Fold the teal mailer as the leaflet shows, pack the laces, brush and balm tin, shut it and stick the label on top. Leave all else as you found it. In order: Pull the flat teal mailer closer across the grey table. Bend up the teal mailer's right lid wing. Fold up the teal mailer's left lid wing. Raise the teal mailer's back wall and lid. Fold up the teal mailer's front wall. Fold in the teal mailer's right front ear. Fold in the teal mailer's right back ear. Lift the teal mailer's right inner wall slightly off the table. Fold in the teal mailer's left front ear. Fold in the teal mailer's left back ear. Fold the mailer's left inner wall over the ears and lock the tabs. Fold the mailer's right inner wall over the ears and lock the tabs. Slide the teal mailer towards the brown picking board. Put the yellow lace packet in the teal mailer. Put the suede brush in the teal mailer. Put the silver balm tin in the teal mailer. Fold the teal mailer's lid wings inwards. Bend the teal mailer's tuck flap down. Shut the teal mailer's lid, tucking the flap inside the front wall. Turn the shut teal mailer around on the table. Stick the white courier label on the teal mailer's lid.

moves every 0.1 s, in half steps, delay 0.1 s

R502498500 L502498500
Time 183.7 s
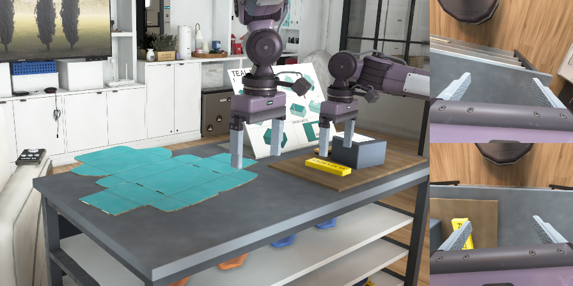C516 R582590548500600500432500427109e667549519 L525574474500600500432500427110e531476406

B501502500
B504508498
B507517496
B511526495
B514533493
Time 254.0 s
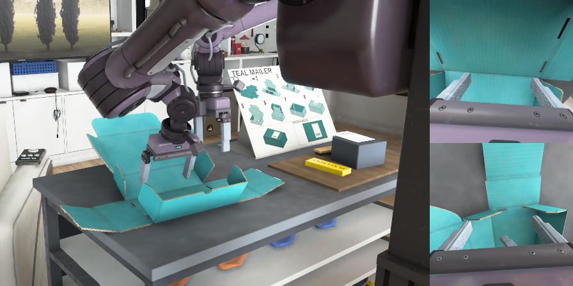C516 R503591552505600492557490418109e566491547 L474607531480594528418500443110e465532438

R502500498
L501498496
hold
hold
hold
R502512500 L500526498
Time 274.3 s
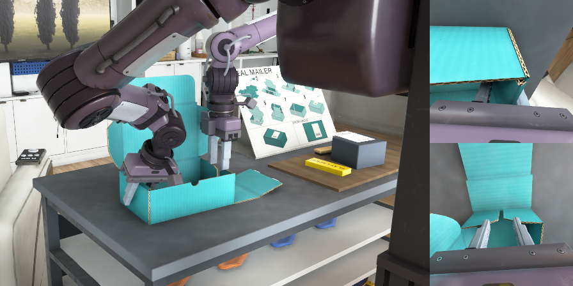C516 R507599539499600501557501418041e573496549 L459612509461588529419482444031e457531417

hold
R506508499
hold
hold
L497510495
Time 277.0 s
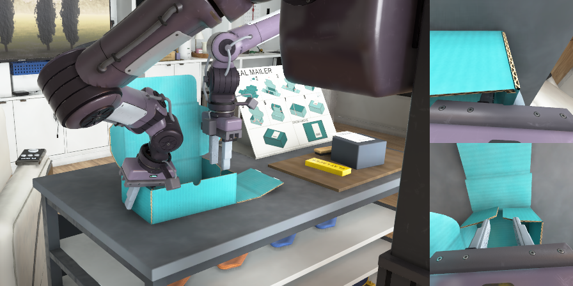C516 R508599540499600501556501417041e573496549 L459614509464588530417485446019e457531416

hold
hold
R502480498 L491514494499496506513
R506454499e510470508 L491500494
R526442507498506502500e537462519 L493488495503498504500e493490497
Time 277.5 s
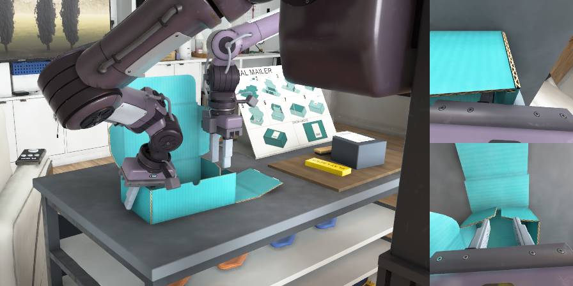C516 R508596539500600500556500417041e573495549 L458614509464589529418484445020e457531416

R551450512499512504500 L499478496508498498500
R550468512499520506500 L514466491514500487500
R535486509498526509500 L523464485516500480500
R517496505499518506500 L514476487511500485500
hold
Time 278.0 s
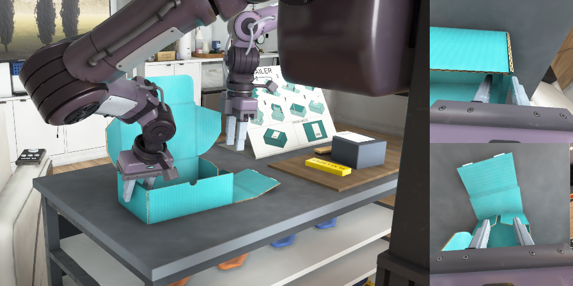C516 R518587543494600500542502409041e588489554 L460608506473589537417498444032e454528409

hold
hold
hold
hold
L504498497
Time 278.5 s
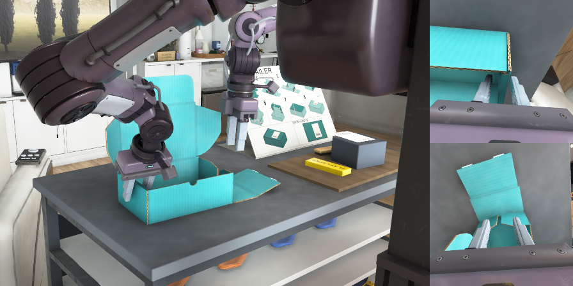C516 R517587543494600500542502409041e589490555 L460608506474589538417500444032e454528407

R504498499
L502500498
hold
hold
hold
R509498502499514506523 L502498498500500500474
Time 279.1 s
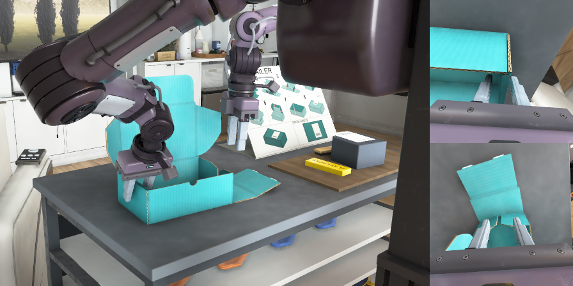C516 R518587543494600500542502409041e589490555 L460608506474589537417500444032e454528407

R516498507498530511500
R518496508497534513500
R516496509497532513500
R516498509498532511500
R516498509498534511500
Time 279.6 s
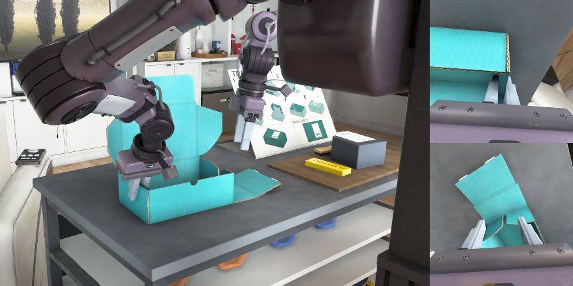C516 R521587545484599501516503401064e599491556 L460607506474589537417500444009e454528407

R516498509499534513500
R517500511499532513500
R517500513498532511500e534502497
R519502514498532511500e534504495
R520504518499534513500e540504494
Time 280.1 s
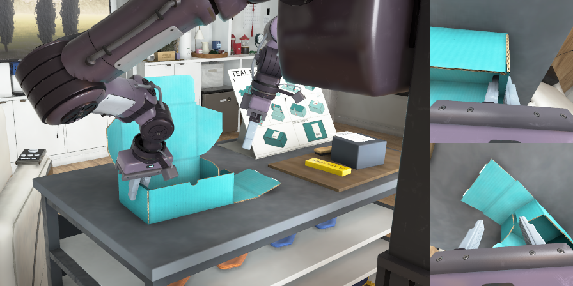C516 R526587549475597506484502401064e611493555 L460607506474589537417500444009e454528407

R523508520499534513500
R523508524498532511500
R523510524498532511500
R523512524499532513500
R523514522499532513500
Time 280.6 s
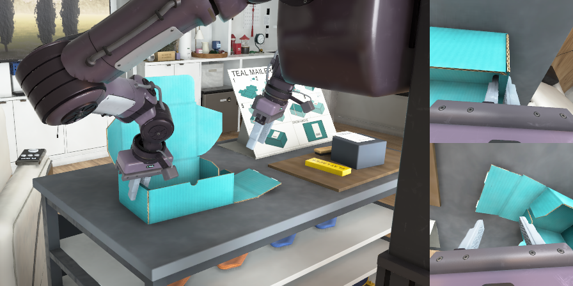C516 R531589555468594512456497410064e622495553 L460607506474589537417500444009e454528407

R519516521499534513500
R513520516499534513500
R508526509498532511500
R505530505498532511500
R502532502499532513500
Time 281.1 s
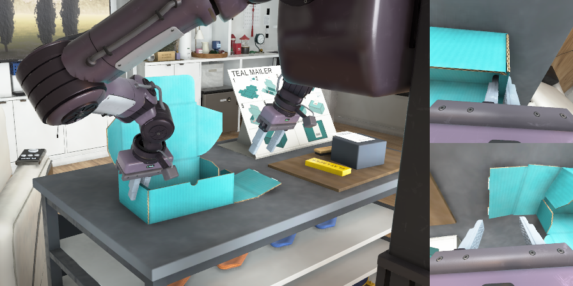C516 R535595560463590522431489429064e629498550 L460607506474589537417500444009e454528407

R500532500498530511500
R500518500499518506500
hold
R502498498
R502498498500500500500
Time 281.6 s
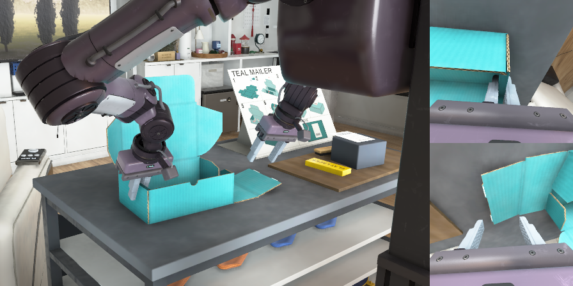C516 R536601561462588529419482444064e629502549 L460607506474589537417500444009e454528407

hold
hold
hold
R497500496 L500500498
R495498497 L498500498
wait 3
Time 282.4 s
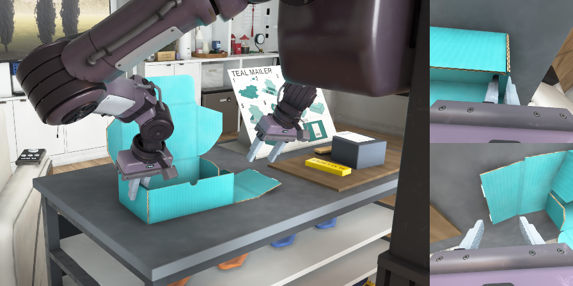C516 R535601560462588528419482445064e629502549 L460607506474589538417500444009e454528407

R494528501e479508506
R488554502e465522507
R490558500499500504500e472526502
R495546495497500507500
R492524489497500505500
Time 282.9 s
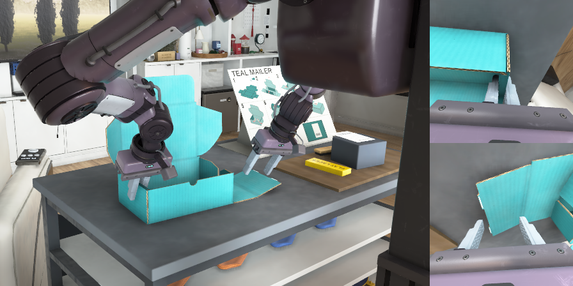C516 R533611561460587528419480445064e624506550 L460607506474589538417500444009e454528407

R485502487497500505500
R485480489492500512500
R490466490489500517500
R485462487
R478468482
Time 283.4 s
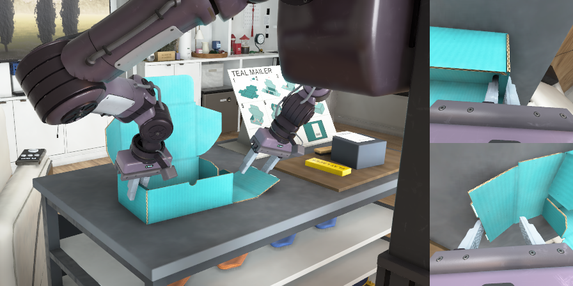C516 R530609559452585522421470447064e626506549 L460607506474589537417499444009e454528407

R473488479506500491500
R473506479511500483500
R481508486508500488500
hold
hold
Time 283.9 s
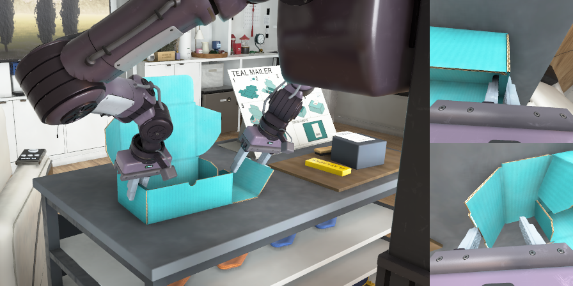C516 R524607555459587527419479445064e619508551 L460607506474589537417499444009e454528407

R499500496
R499500496
R499500496500500500460
R499500496500500500460
R499500496500500500460
hold
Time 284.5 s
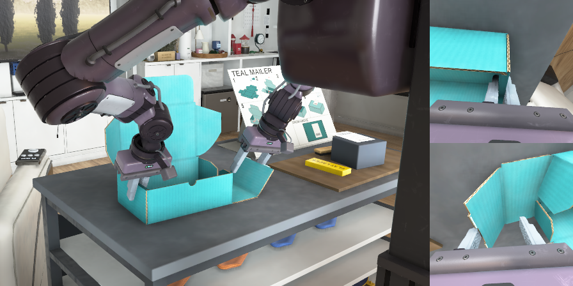C516 R524607555459587527419479445064e619508551 L460607506474589537417499444009e454528407

hold
R500500498500500500460
R500500498500500500465
hold
hold
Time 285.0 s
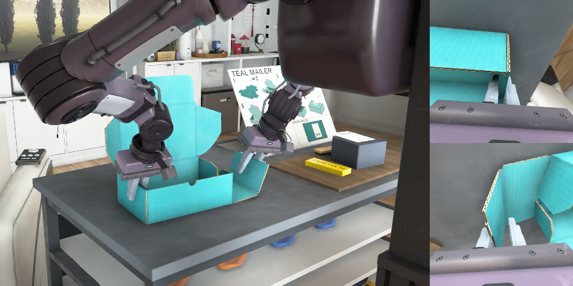C516 R524607555459587527419479445025e619508551 L460607506474589537417499444009e454528407

hold
hold
R502500502502500500500
R502496502
R502484500
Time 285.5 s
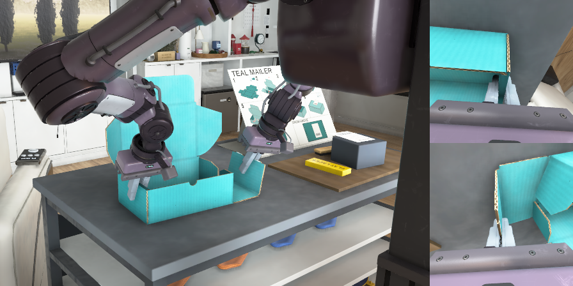C516 R524607554459587526419479445002e619508551 L460607506474589537417500444009e454528407

R500470498e497486505
R493458495e495482507
R485448489e489484506
R473442479
R461442471
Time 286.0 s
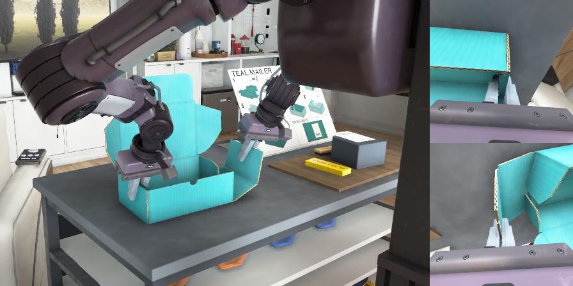C516 R522597553460587527419480445001e618504552 L460607506474589538417500444009e454528407

R450450465
R445462460
R442476457e433508504
R444484458e435506501
R466492472
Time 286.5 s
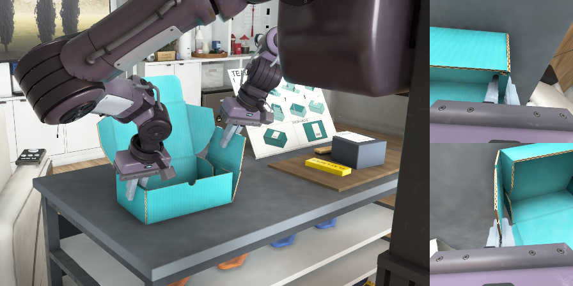C516 R509587544460588527419480445002e606504554 L459607506474589538417500444009e454527406

hold
R497498496
hold
R504500501499500504540
R523502514497500507540
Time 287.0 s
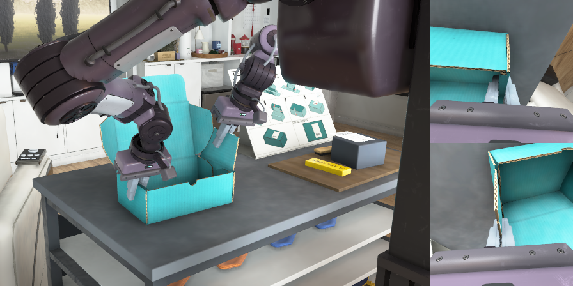C516 R506587543460587527419480445001e601504554 L460607506474589538417500444009e454528406

R542508526494500509540
R552518534491500514540
R554526534490502519540
R547530529488500521534
R540520526488500519500
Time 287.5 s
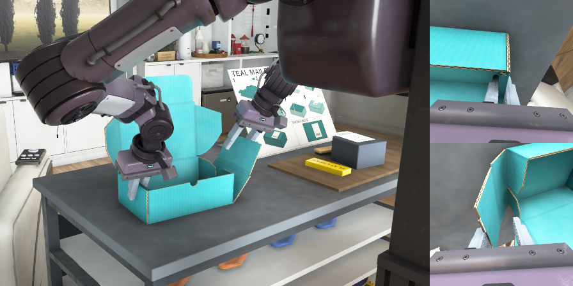C516 R518591550450584520422466447042e620503551 L460607506474589538417500444009e454528407

R545494529491500516500e561480481
R552474532492500512500e561466481
R559476537495500507500
R562488540497500505500
R562498542
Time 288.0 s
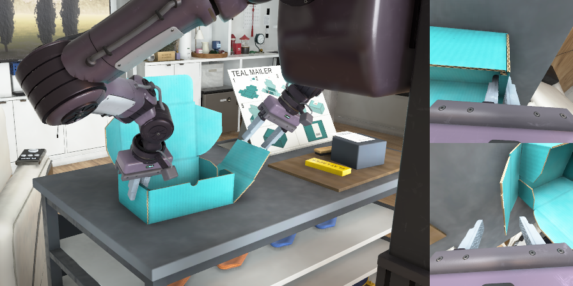C516 R532589560440579514427454450064e639498545 L460607506474589538417500444009e454528407

R557502537
R532502518
R507500503
hold
hold
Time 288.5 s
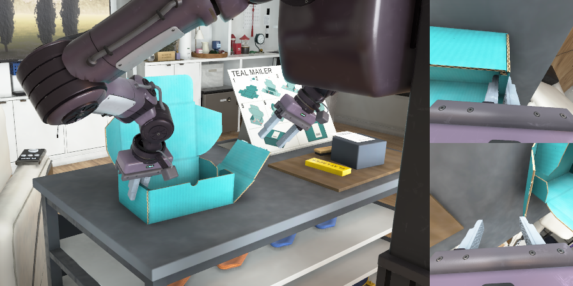C516 R542589566440578514427453450064e646495541 L460607506474589538417500444009e454528407

R500524498502500498500
R497548496
R483552485
R464538473499500504500
R447506462493500514500
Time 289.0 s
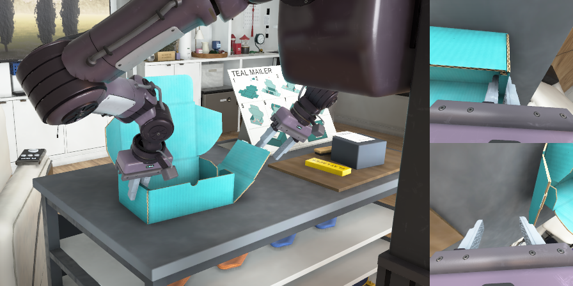C516 R538599565440579514427453450064e642499543 L460607506474589538417500444009e454528407

R437474454486500521500e478508511
R430464447483500526500
R420472441481500526500
R416488440484500522500
R419498443489500517500
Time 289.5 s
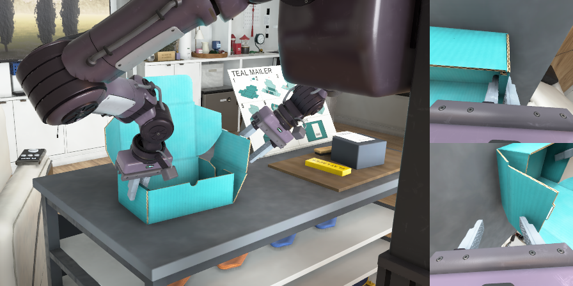C516 R520594552425566504439433459064e635503546 L460607506473589537418499443009e454528407

R432508449500500500500
R451514461512500481500
R466514472519498474500e436508517
R473514477519498472500e434502518
R478510482519498472500
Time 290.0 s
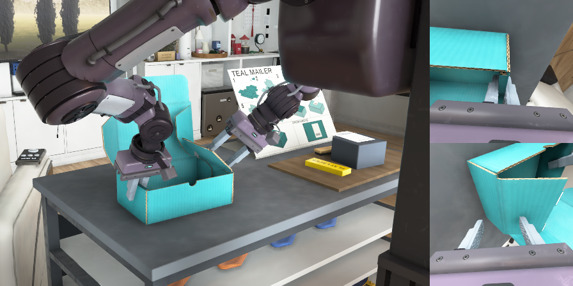C516 R505596542431571508433440455064e622510549 L459607506473589537418499443009e454528407

R482506483517498474500
R490504490513498483500
hold
R504500501502500498500
hold
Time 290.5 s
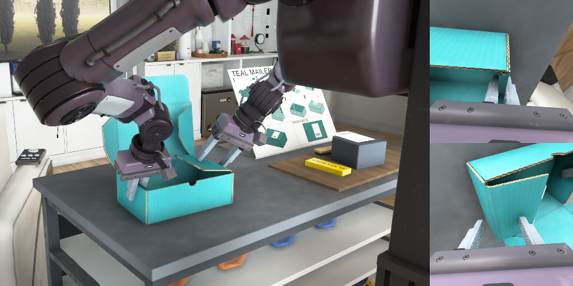C516 R502597540442580515426456449064e610511551 L460607506474589537418499443009e454528407

hold
R502500500500500500483
hold
hold
hold
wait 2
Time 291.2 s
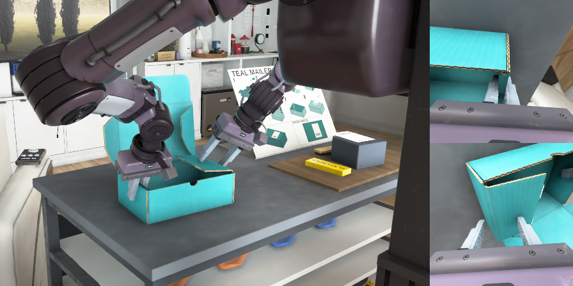C516 R502597540442580515426455449050e610511551 L460607506474589538417500444009e454528407

R500504500503500495500
R492512493511500483500
R485520489517500474500
R488528490521500471500
R492534491521500471500e411516486
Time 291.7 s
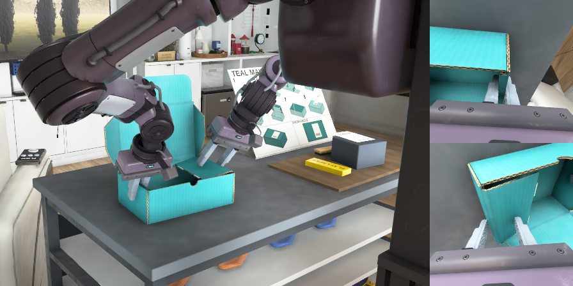C516 R501599539448583519423464447047e602512551 L460607506474589537417499444009e454528407

R494536493520498469500
R497532495520498469500
R502522498519500472500
R506516501517500474500
R513514503514500479500
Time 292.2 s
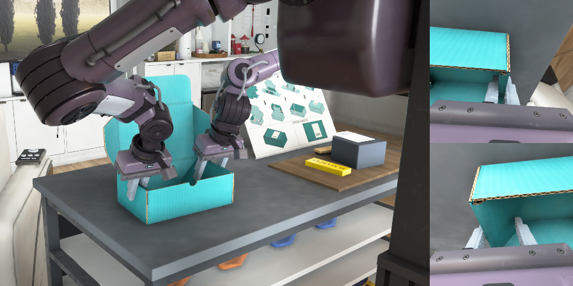C516 R500606538473589537418499443048e580517545 L460607506474589537418499443009e454528407

R518514507511500483500
R523518512506500491500
R526518515e507496505
R519512510
hold
